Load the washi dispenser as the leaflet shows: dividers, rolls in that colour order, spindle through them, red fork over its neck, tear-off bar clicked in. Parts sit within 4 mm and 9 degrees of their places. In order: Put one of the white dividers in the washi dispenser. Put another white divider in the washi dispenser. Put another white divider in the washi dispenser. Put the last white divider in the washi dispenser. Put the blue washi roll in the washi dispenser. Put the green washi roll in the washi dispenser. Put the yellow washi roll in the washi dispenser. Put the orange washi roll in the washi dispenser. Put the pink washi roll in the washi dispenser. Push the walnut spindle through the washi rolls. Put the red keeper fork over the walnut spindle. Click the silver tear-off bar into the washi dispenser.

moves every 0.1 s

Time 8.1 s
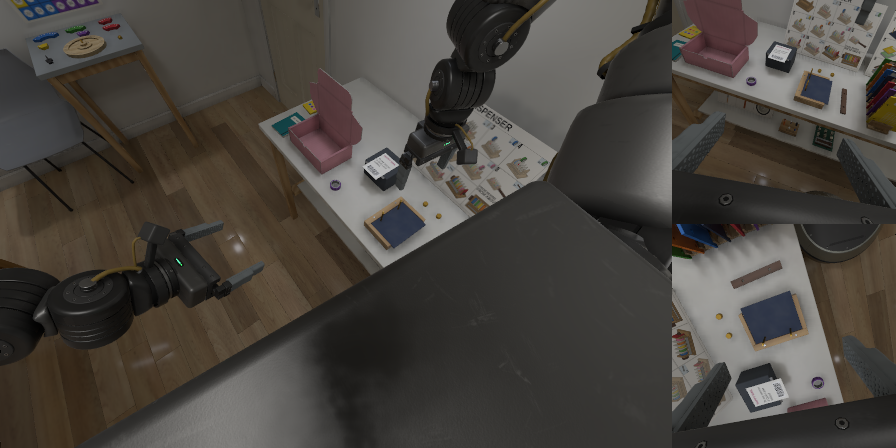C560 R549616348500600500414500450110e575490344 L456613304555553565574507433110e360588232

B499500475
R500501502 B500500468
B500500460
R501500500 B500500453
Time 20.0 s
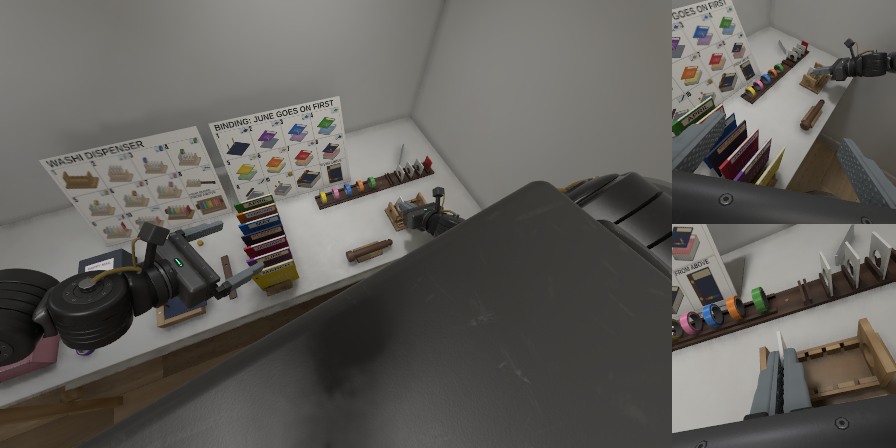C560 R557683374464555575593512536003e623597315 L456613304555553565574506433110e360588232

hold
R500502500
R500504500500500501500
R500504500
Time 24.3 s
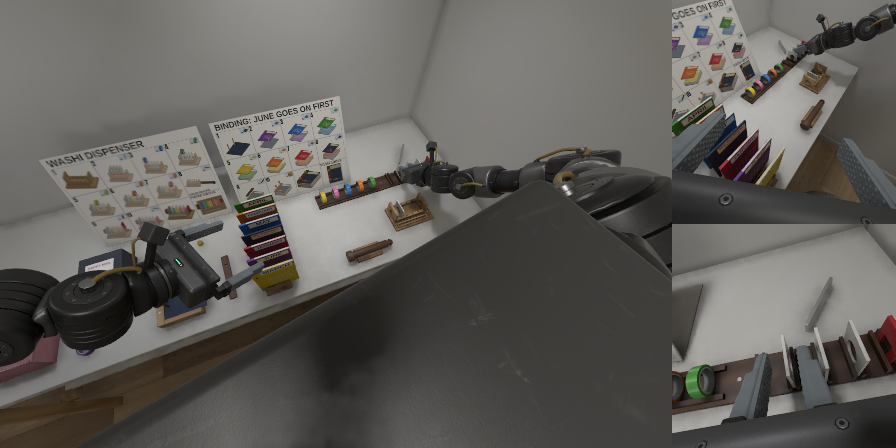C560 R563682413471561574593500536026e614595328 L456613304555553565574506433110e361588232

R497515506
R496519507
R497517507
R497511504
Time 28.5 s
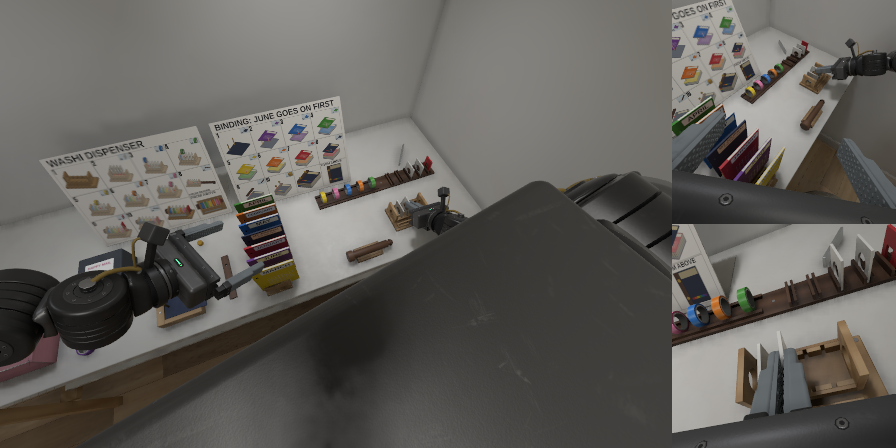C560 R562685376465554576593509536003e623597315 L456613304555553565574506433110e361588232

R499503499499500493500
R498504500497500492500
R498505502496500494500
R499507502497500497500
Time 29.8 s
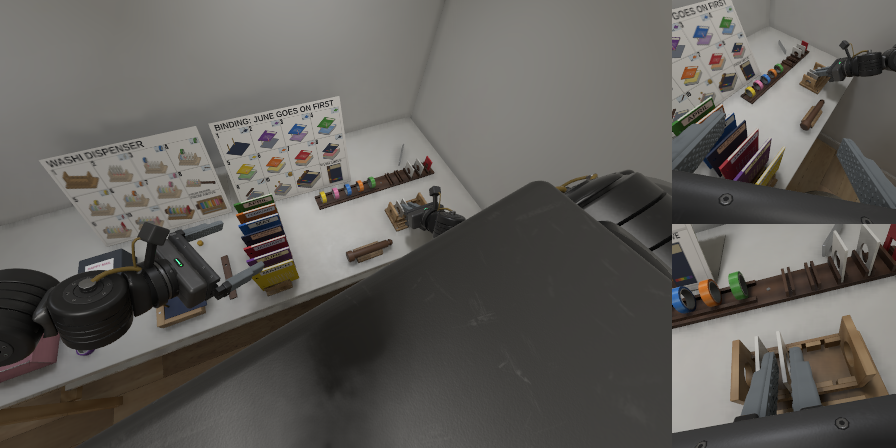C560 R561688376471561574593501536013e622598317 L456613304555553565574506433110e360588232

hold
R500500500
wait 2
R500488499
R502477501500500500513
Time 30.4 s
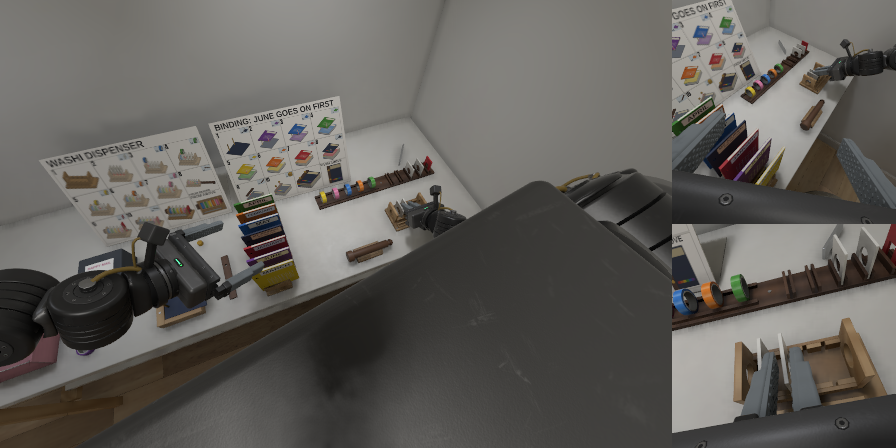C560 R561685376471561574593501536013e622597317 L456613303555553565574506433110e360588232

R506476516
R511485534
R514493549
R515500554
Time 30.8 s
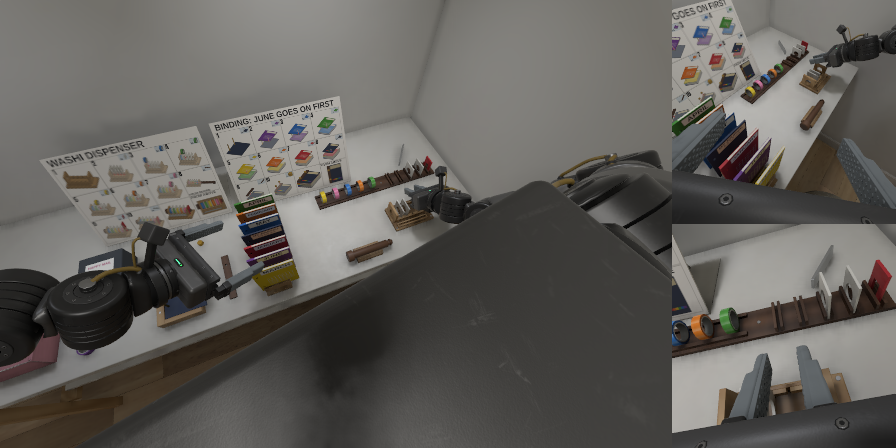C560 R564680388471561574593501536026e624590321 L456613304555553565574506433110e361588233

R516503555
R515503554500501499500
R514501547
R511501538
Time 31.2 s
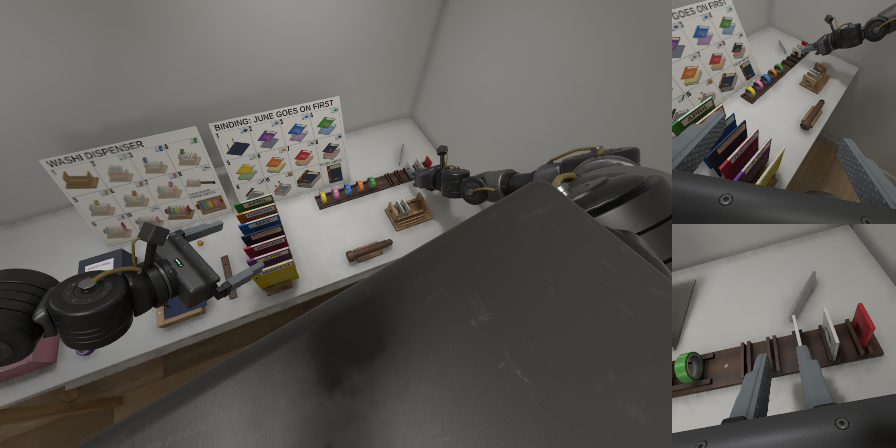C560 R571681411472561574594500535026e618592326 L456613303555553565574506433110e360588232

R508501525500500500500
R503501514
hold
hold
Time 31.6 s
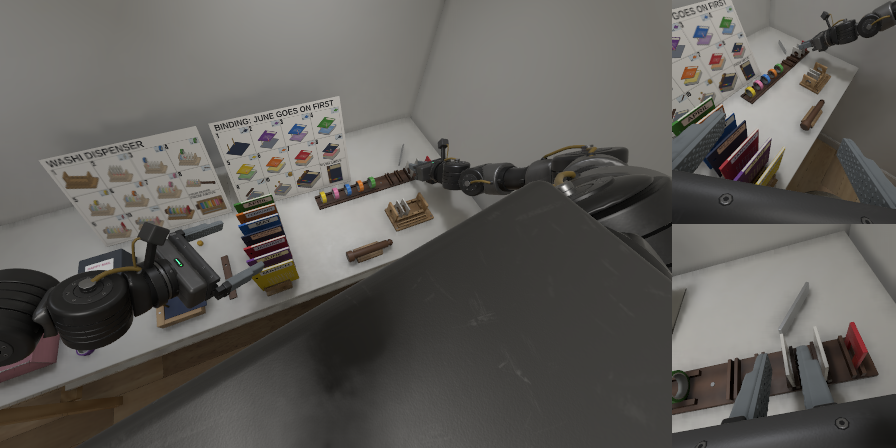C560 R572682416472561574594500535026e615593328 L456613303555553565574506433110e360588232

hold
R500500500
R500501501
R498507504
R497514507
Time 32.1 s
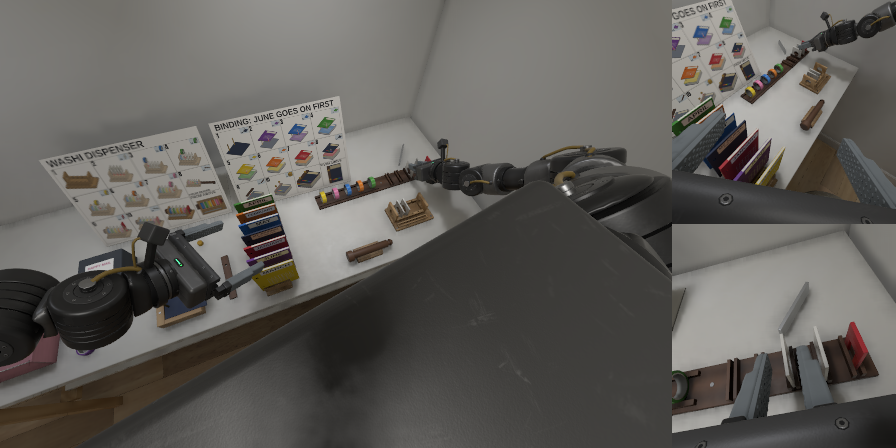C560 R572682417472561574594500535026e614594328 L456613304555553565574506433110e360588232

R496518509
R497517508
R498510505
hold
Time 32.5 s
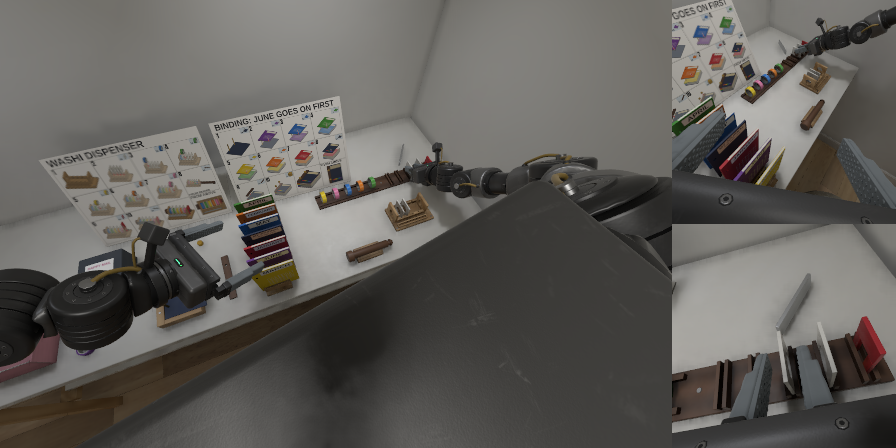C560 R571689420472561574593500536026e608600329 L456613303555553565574506433110e361588232

R500499500501500500500
R500500499501500500474
hold
hold
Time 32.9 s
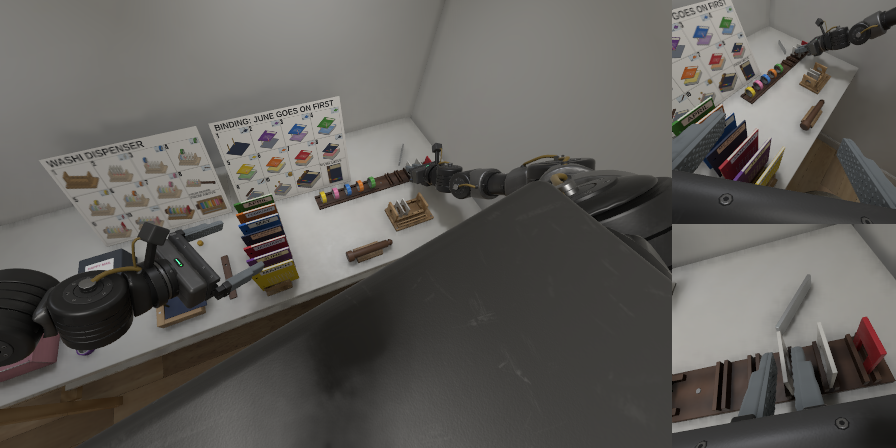C560 R571689420472560575593500536009e608601329 L456613304555553565574506433110e360588232

hold
hold
hold
hold
R500487500
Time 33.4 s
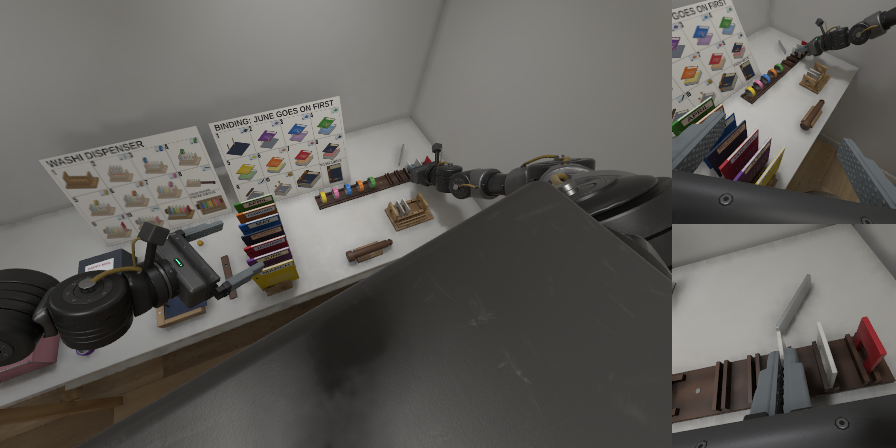C560 R571689420472560575593500535003e608600329 L456613304555553565574506433110e360588232

R500473498
R499461489500500501500
R497459476500499503500
R496471460501499504500
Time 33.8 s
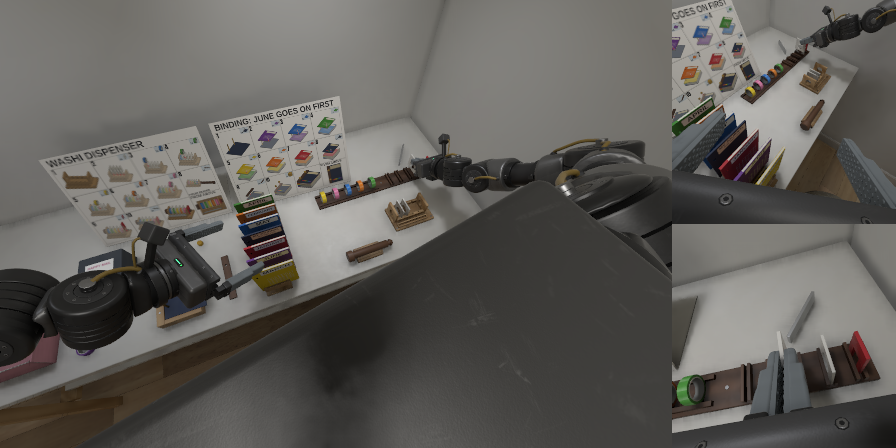C560 R570674414471560575593502536003e618589328 L456613303555553565574506433110e360588232

R495485449501499505500
R494497443501500506500
R494501443501500506500
R494505444502500506500e509503485
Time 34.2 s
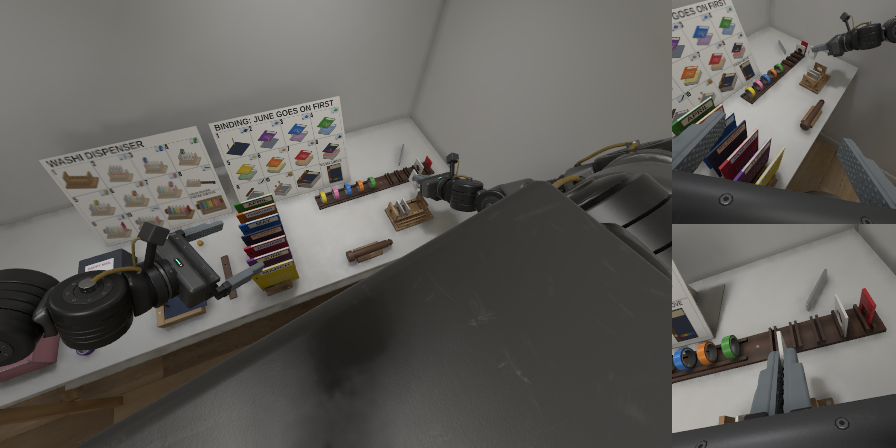C560 R568672391466557575593508536003e627584322 L456613304555553565574506433110e360588232

R495509448502500506500e504509487
R496519463e498519487
R497528479501500502500
R499525492
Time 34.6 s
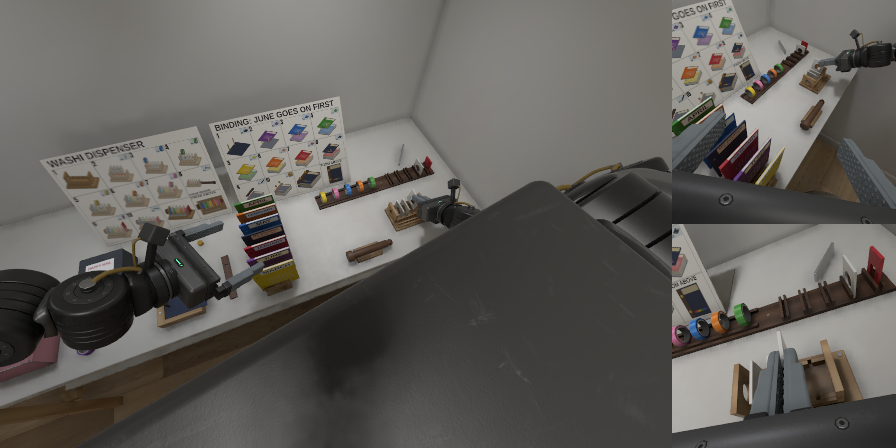C560 R567679379464554576593512536003e626590317 L456613304555553565574506433110e361588233

R500515498
hold
hold
R500500500
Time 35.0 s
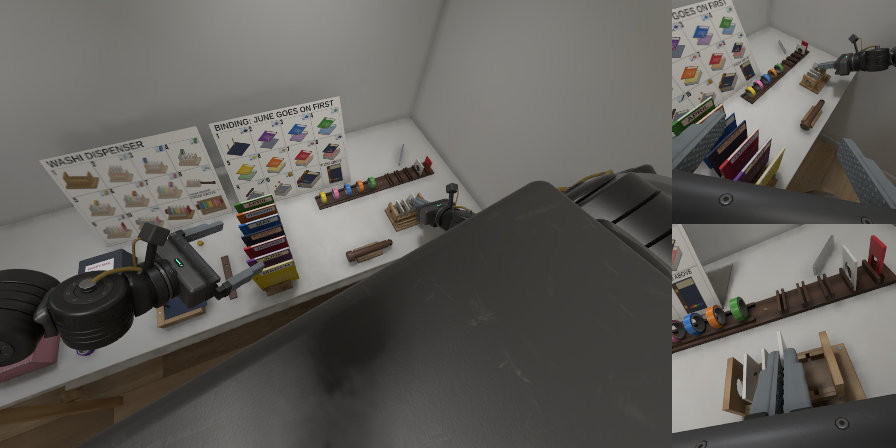C560 R567683378464554576593512536003e625593315 L456613303555553565574506433110e361588232

hold
hold
R500504500
R501506500500500501500
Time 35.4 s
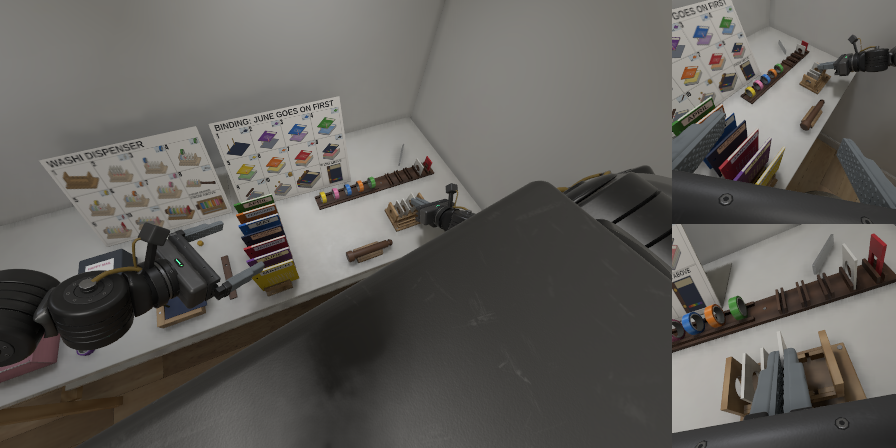C560 R567684378464554576593512536003e625594315 L456613303555553565574506433110e361588232

R501505500
R501503500
R501502499500500498500
R501501498501500496500
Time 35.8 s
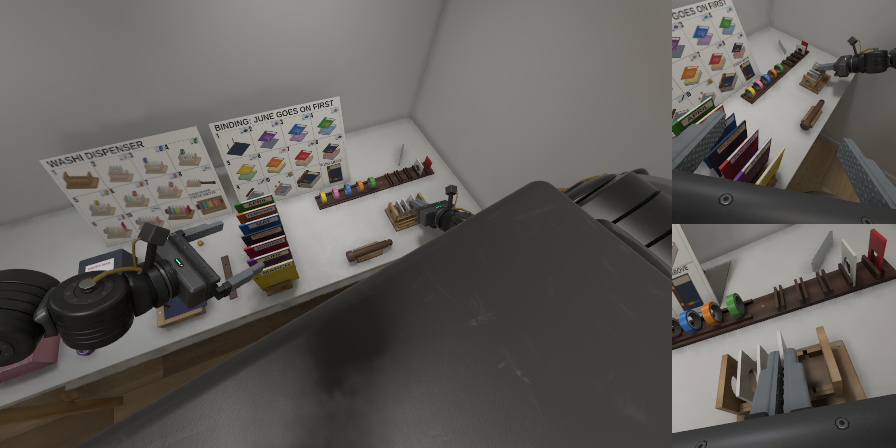C560 R567685378463553576593512536003e624595315 L456613304555553565574506433110e361588232

R500501498502500495500
R500502498502500494500
R499503499499499493500
R498504501497499492500
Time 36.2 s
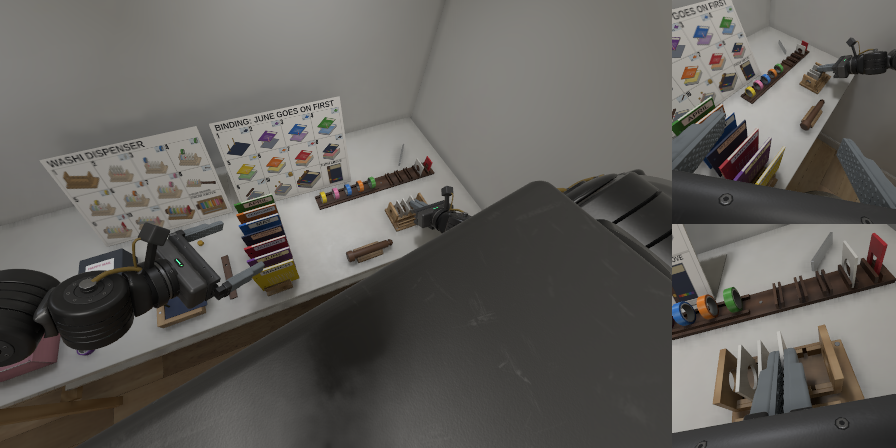C560 R566686378468556576593504536003e624596315 L456613304555553565574506433110e361588232

R499506501496500494500
R499507501497501497500
R500506501
hold
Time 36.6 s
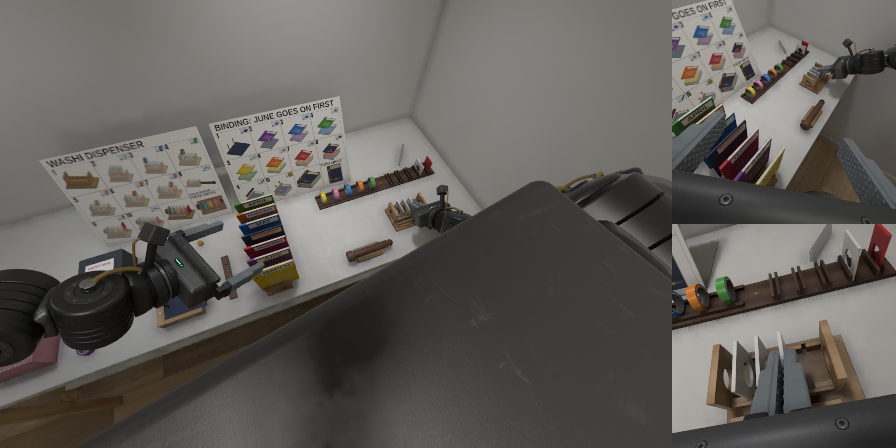C560 R566688378471560575593501536003e623596316 L456613304555553565574506433110e361588232

R499501501
hold
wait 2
R499501500500500500510
hold
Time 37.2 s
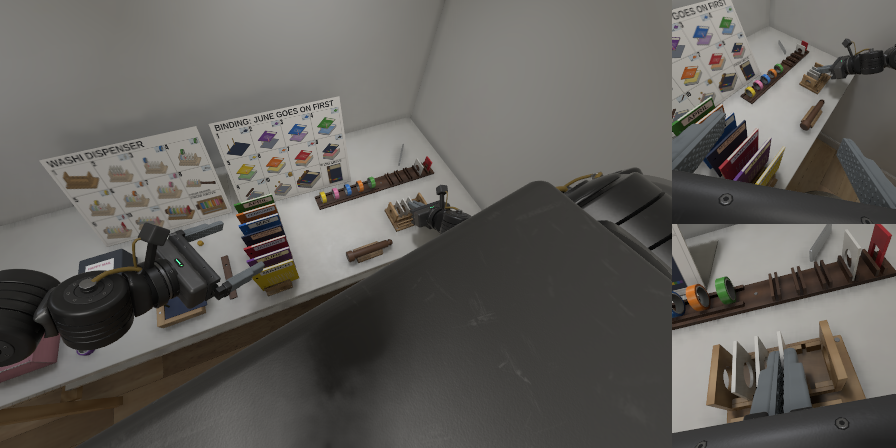C560 R566688378471560575593501536003e623596317 L456613304555553565574506433110e361588232

hold
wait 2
R500499500
hold
hold
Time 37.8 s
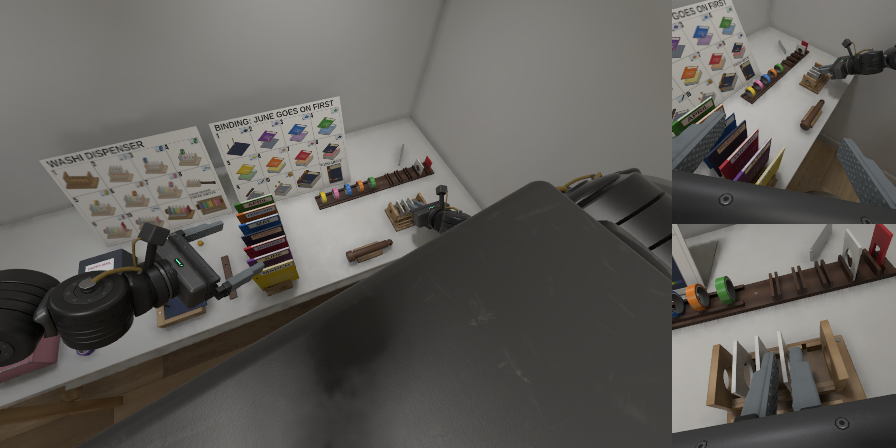C560 R566688378471560575593501536013e623596316 L456613304555553565574506433110e361588232

hold
R501487499
R502475501500500500513
R508476517
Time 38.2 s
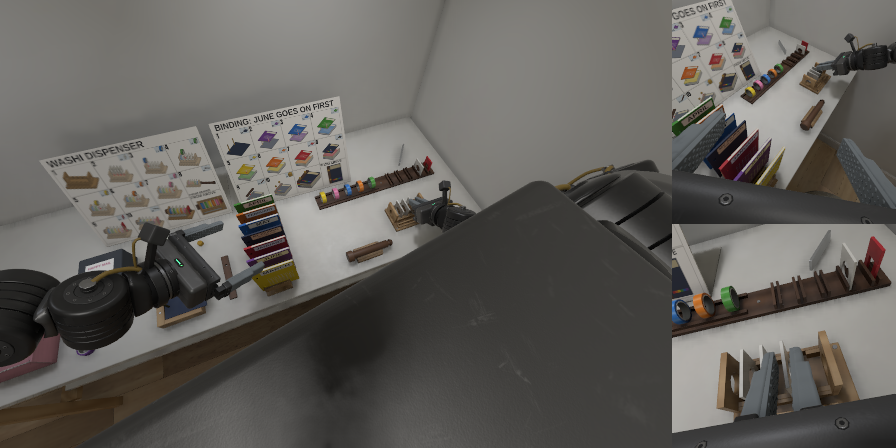C560 R566683378471560575593501535013e625592317 L456613303555553565574506433110e361588232

R514487536
R519495551500499500500
R520501556
R521503557
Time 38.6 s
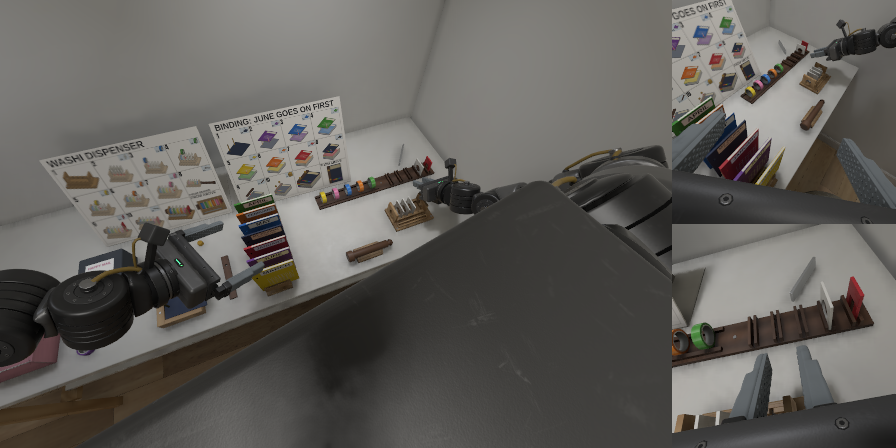C560 R574681399470560574593501536026e624588322 L456613303555553565574506433110e360588232

R520503554
R518502548
R515501540499501499500
R510501527
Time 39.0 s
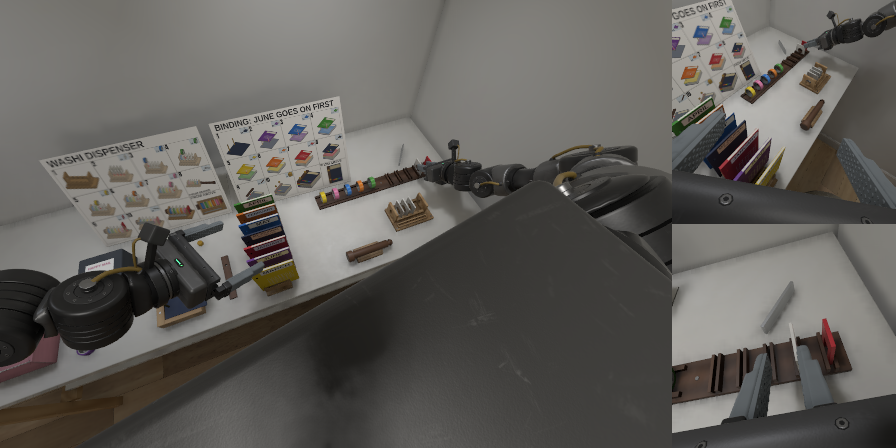C560 R581682418471561574593501536026e618592327 L456613304555553565574506433110e361588232

R505500516
R502500505
hold
hold
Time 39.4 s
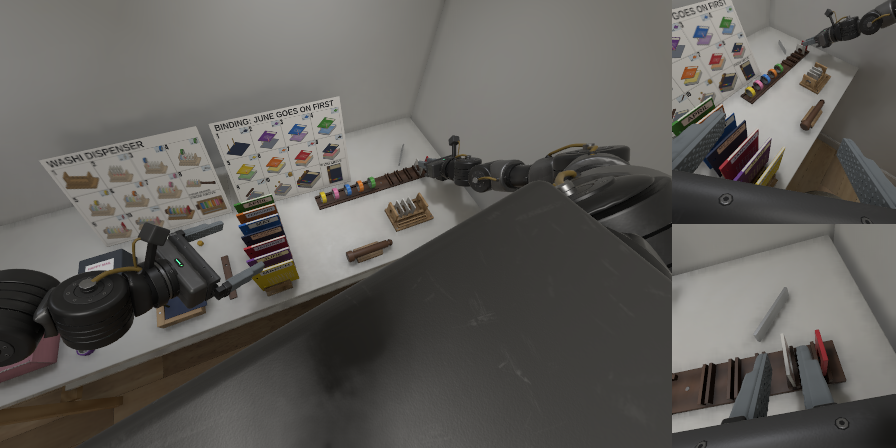C560 R582682420471561574593500536026e616593328 L456613304555553565574506433110e361588232

R500500500
hold
hold
R498507504
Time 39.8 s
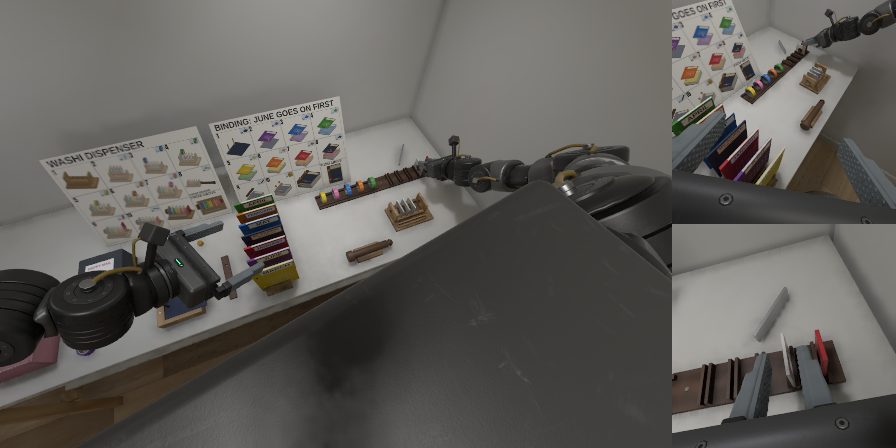C560 R582682420472561574593500536026e616593328 L456613303555553565574506433110e361588232

R496514507501500500500
R495519509
R497517508
R498510505
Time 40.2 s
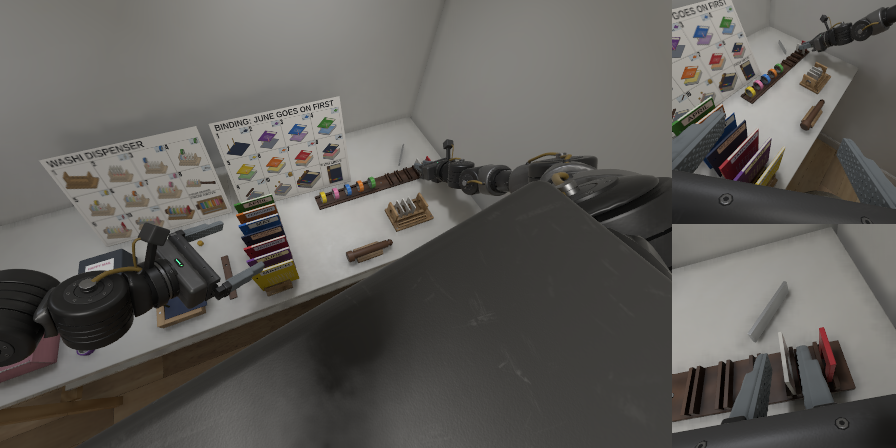C560 R580689423471560574593500536026e609600330 L456613303555553565574506433110e361588232

hold
R501500499
R501500499500500500474
hold
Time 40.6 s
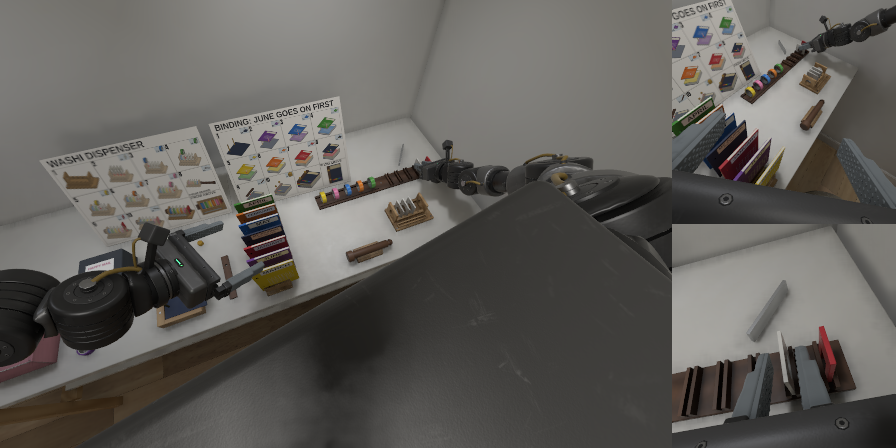C560 R580689424471560574593500536016e607600330 L456613304555553565574506433110e360588232

hold
hold
hold
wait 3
R501500500
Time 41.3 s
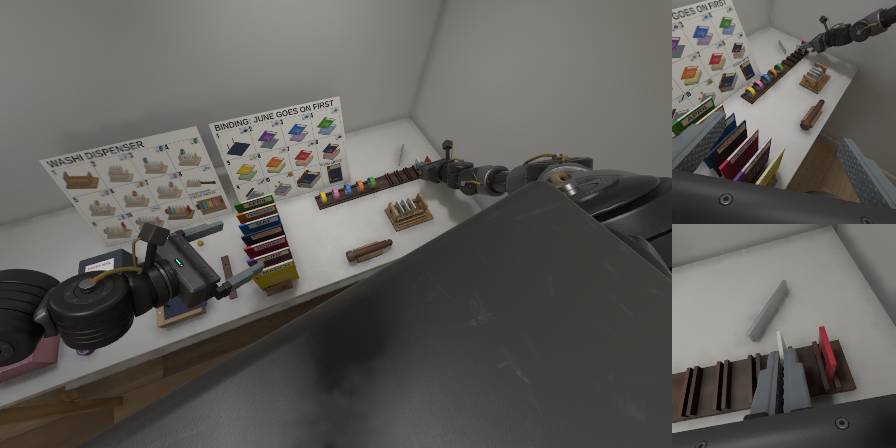C560 R580689424471560574593500536003e607600330 L456613304555553565574506433110e361588232

hold
hold
hold
R500487500
R499472497
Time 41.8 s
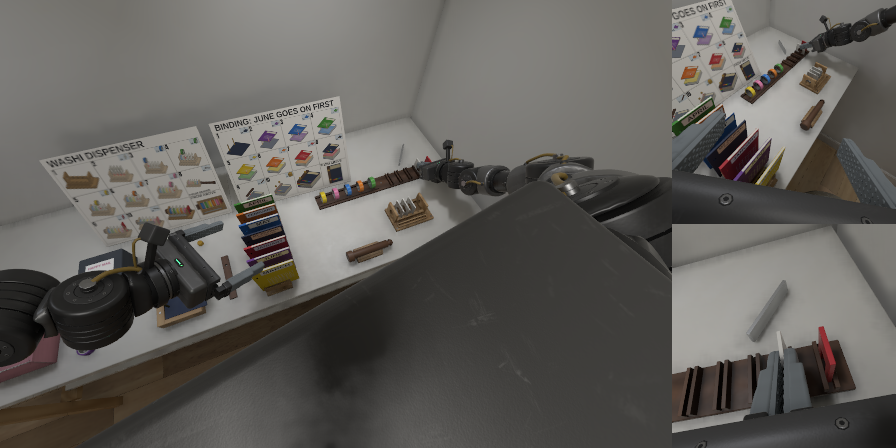C560 R580688423471560574593500536003e609599330 L456613303555553565574506433110e361588232

R498460487501500501500
R495459473501499503500
R492471458501499505500
R489487448501499506500
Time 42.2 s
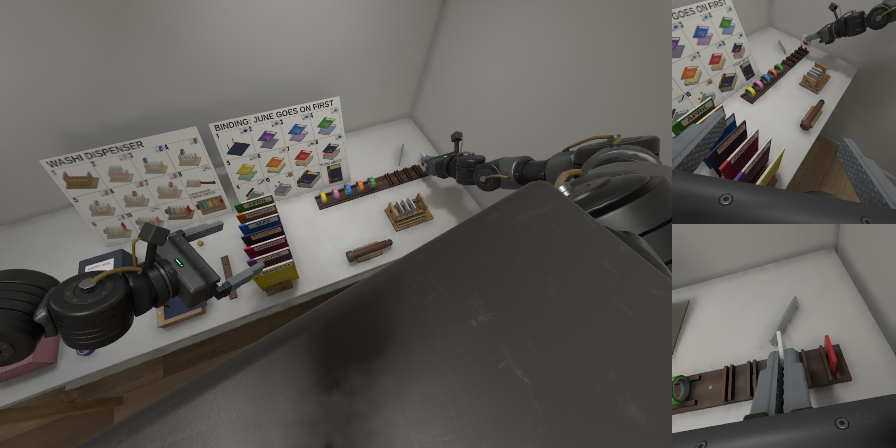C560 R579673414470559575593502536003e622585326 L456613304555553565574506433110e360588232

R488498442501500506500
R488501442501500506500
R488504443501500506500
R489508446502500505500e505509487
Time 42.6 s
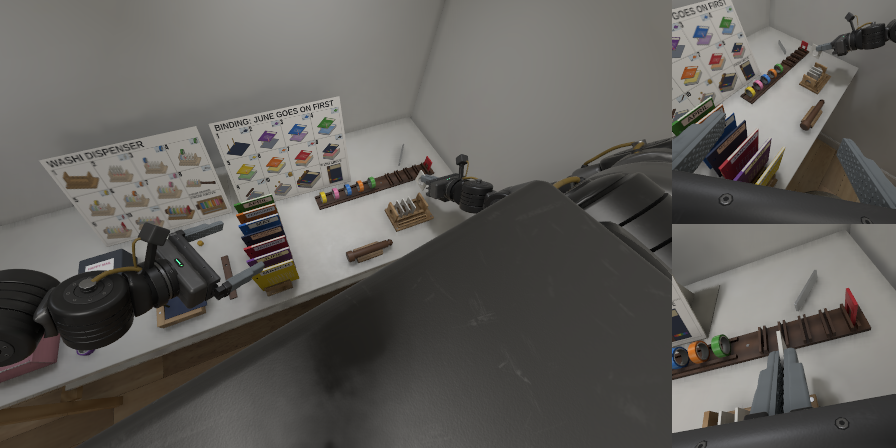C560 R574673391465556575593509536003e628582320 L456613303555553565574506433110e361588232

R492519461502500504500
R495528478
R498526492
R500517497
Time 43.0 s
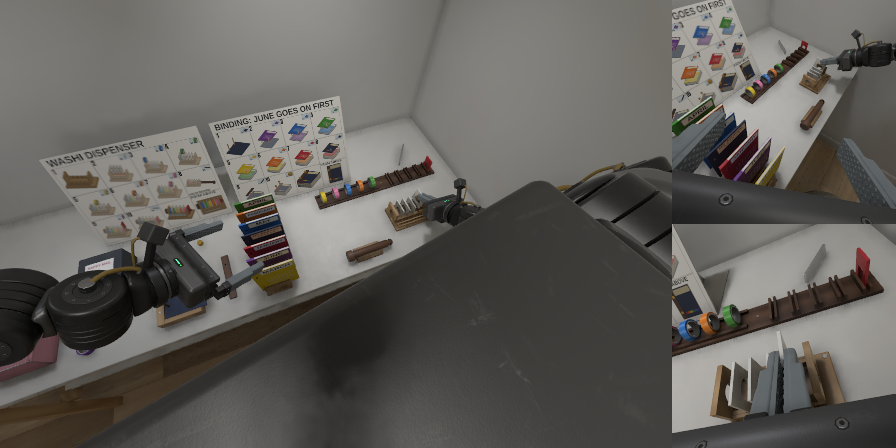C560 R572681380463553576592512536003e627590316 L456613304555553565574506433110e360588233

hold
R500502500
hold
hold
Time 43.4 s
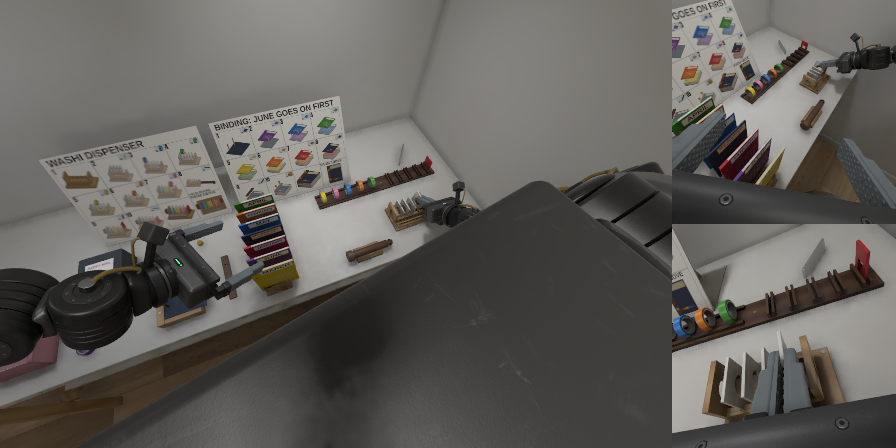C560 R572683380463553576592512536003e626592316 L456613304555553565574506433110e360588233

hold
R500502500499500501500
R501504499
R501504500
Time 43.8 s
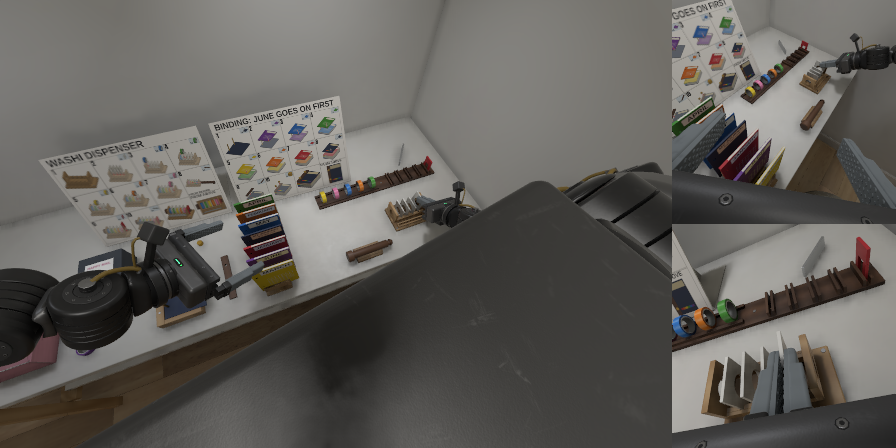C560 R572684380463553576592513536003e626592315 L456613303555553565574506433110e360588232

R502502500
R501501500501500498500
R501502499501500496500
R500502498502500495500
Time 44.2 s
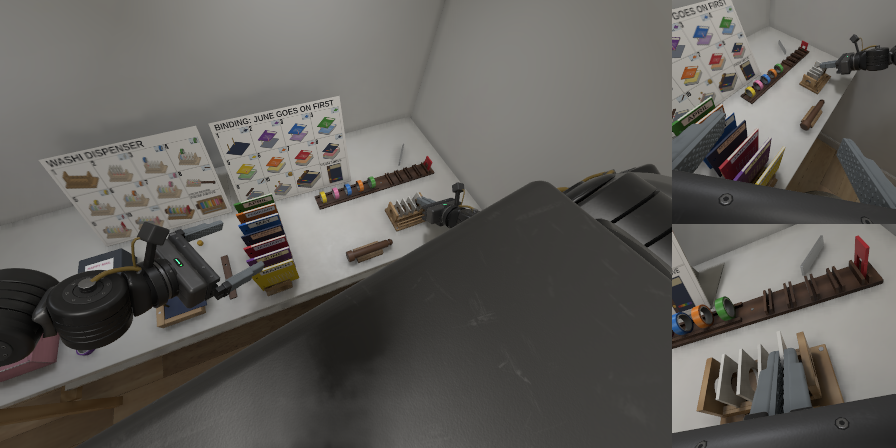C560 R572684380464554576593511536003e626593315 L456613304555553565574506433110e360588233

R500501498501500494500
R499503499499500493500
R498504500497500492500
R498506501496500494500
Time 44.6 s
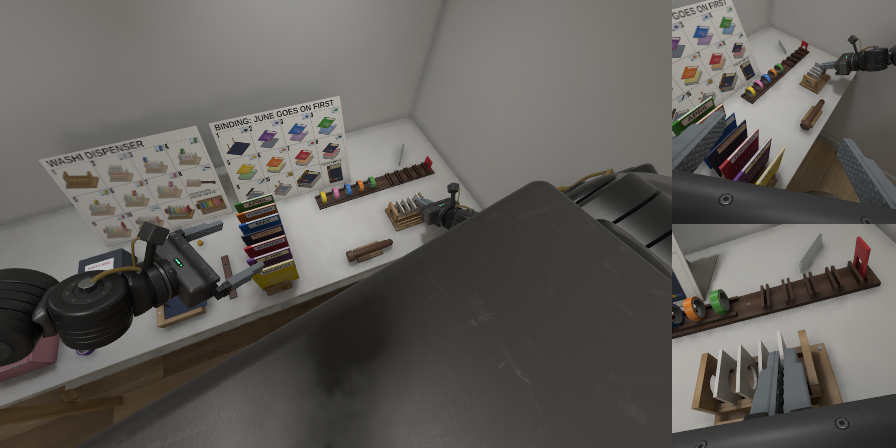C560 R572685380468556576593504536003e625593316 L456613304555553565574506433110e361588233

R499507501497500497500
R500506500498500499500
R500503500
R499501500
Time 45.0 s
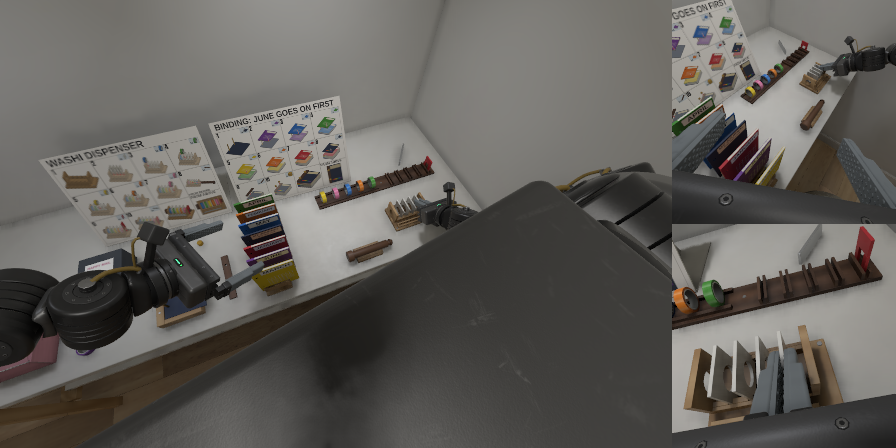C560 R571688380471560574593501536003e624593317 L456613303555553565574506433110e360588232

hold
hold
hold
R500500500500500501510
hold
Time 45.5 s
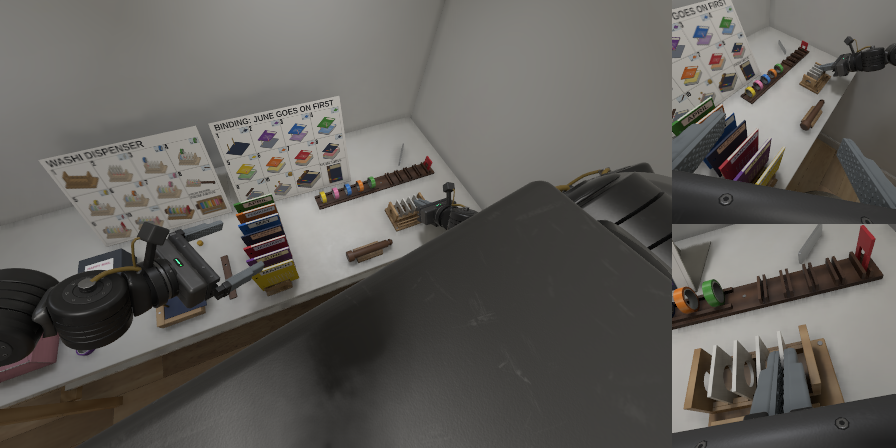C560 R571688380471560574593501536003e624593317 L456613304555553565574506433110e360588232

R500500500500500500500
hold
hold
hold
R500488499
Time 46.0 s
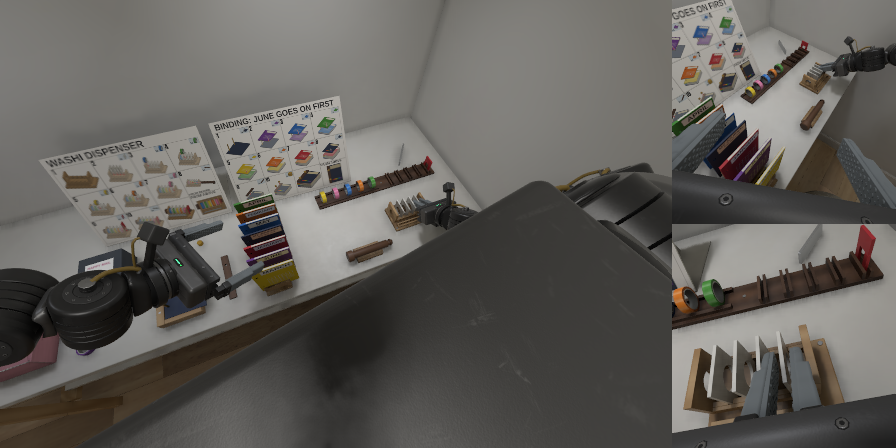C560 R571688380471560574593501536013e624593317 L456613304555553565574506433110e360588232

R498477498500500500525
R484475501
R466482504
R452490508
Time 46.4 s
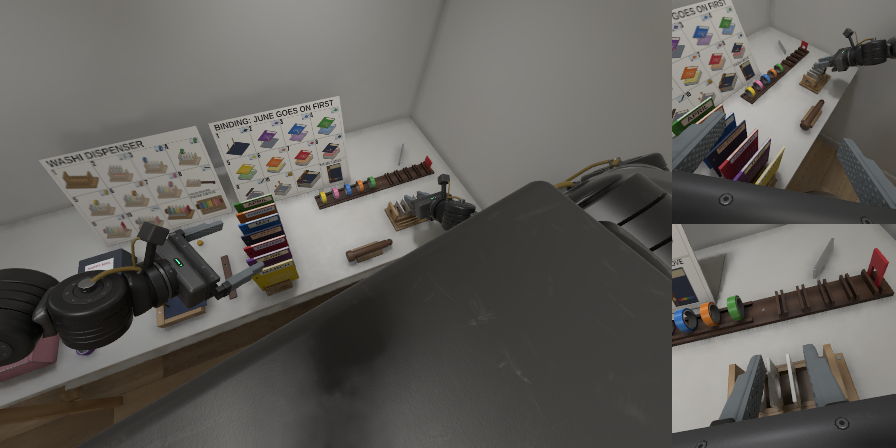C560 R562679381471560574593501536038e625590319 L456613304555553565574507433110e360588233

R447497509
R445499510
R445499510500500499500
R445498510e468524512
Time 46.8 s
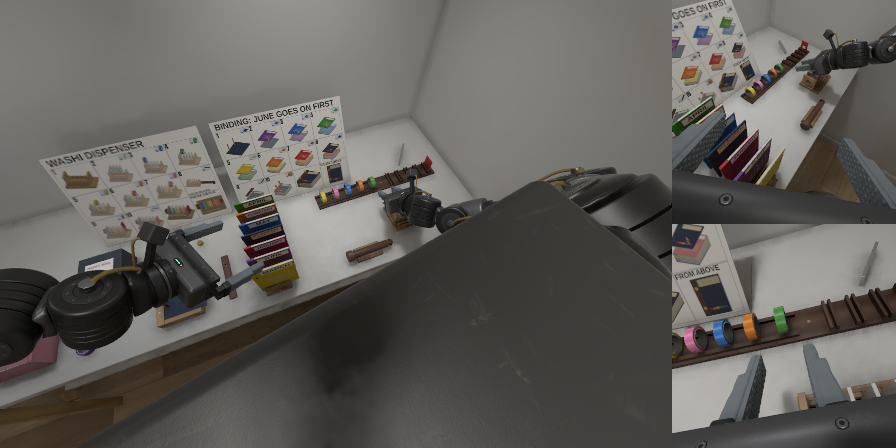C560 R540679385471561574593500536038e616600322 L456613303555553565574506433110e360588233

R445500509
R446502509
R448505509499500500500
R462514507
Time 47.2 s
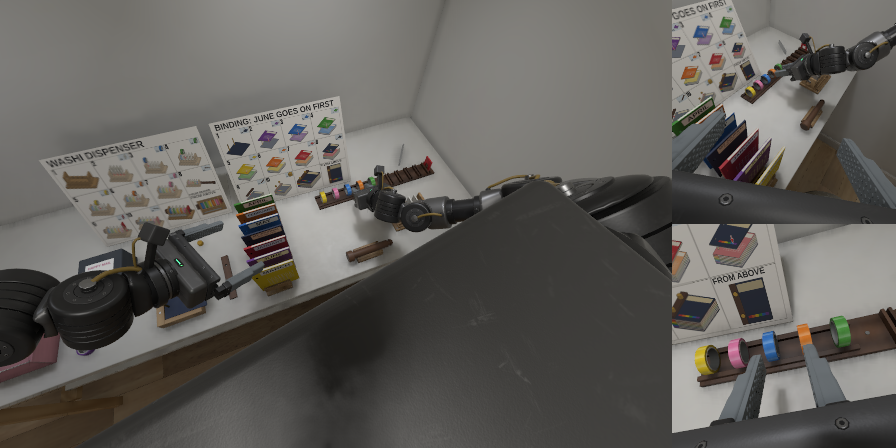C560 R521680388471561574593500536038e601610326 L456613304555553565574506433110e361588232

R477522504
R490521500
R498512499
R501505499
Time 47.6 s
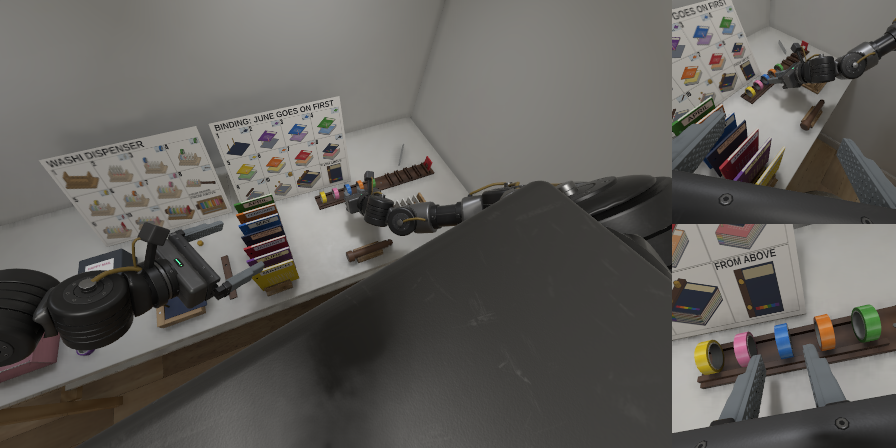C560 R515687389471561574593500536038e593616325 L456613304555553565574506433110e360588232

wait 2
R500500500
hold
R500504502
R498512505
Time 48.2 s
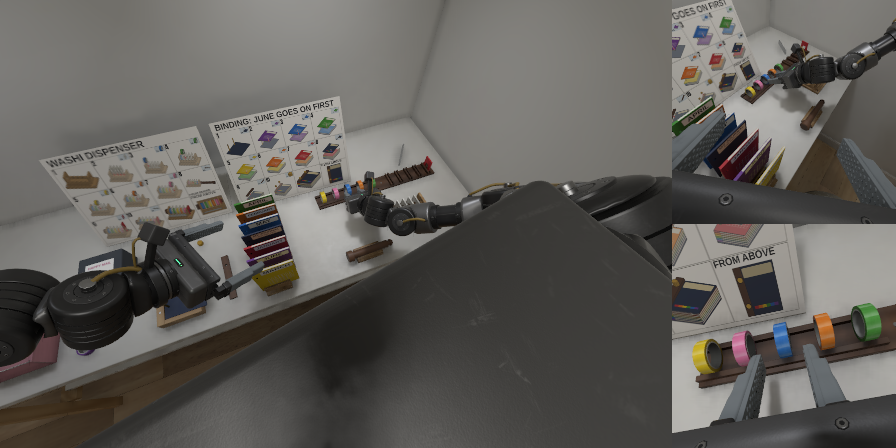C560 R515688389471561574593500536038e592616325 L456613304555553565574506433110e361588232

R497517507500500499500
R496519507
R498514506
hold
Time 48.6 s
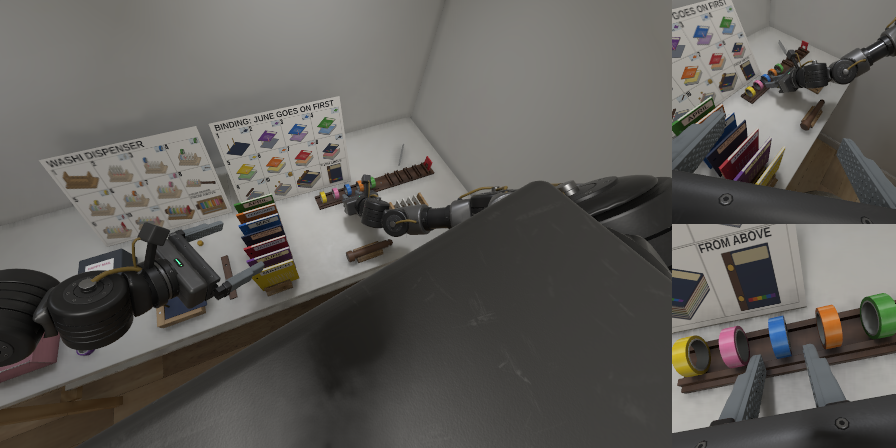C560 R514694392472561574593500536038e587619325 L456613303555553565574506433110e361588232

hold
hold
R500500500500501500462
hold
